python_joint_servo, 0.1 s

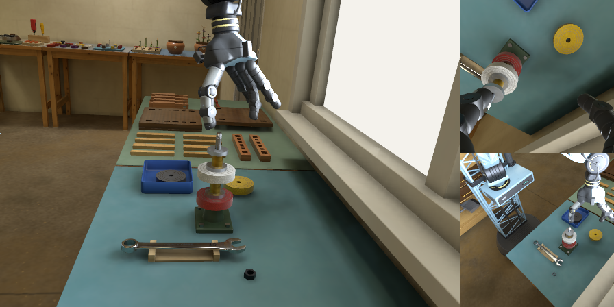R joints 18 30 41 100 -39 57 0, 739 86 228, 15 -19 -97, 77 64 0, 120, tips 0 -75 176, 30 122 159, 0 68 178, -30 122 160. Torso joints 472. Camera 617 -749 441, 14 93 -34, 99 -12 8
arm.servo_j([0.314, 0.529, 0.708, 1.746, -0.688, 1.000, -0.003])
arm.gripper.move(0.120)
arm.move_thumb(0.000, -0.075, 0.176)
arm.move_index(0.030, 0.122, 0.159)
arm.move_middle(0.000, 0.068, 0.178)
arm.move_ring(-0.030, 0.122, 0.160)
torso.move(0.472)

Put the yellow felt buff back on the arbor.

arm.servo_j([0.144, 0.579, 0.612, 1.748, -0.852, 0.966, 0.196])
arm.gripper.move(0.105)
arm.move_thumb(0.000, -0.068, 0.176)
arm.move_index(0.030, 0.125, 0.156)
arm.move_middle(0.000, 0.057, 0.178)
arm.move_ring(-0.030, 0.125, 0.157)
